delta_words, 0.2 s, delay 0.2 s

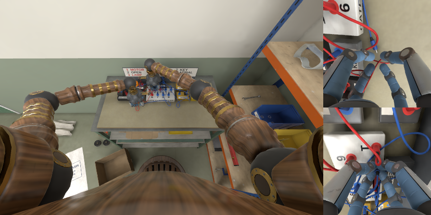R -61 835 685, 7 99 7, 70 -10 70, 6, tips 0 -13 178, 12 0 179, 0 13 180, -14 0 179. L -196 840 528, 2 99 11, 74 6 -67, 26, tips 0 23 178, 21 0 177, 0 -22 177, -22 0 177. Base. Head 0 60. Camera 920, 0 87 50, 100 0 0

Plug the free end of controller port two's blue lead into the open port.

R up 1 away 1 tipaway 0 close 6t500533475i454500460m500451458r546500461 L right 4 down 16 away 1 tipaway 4 ccw 19 tipright 2 close 3t500497500i495500499m500504499r504500499 B500500500 E501500
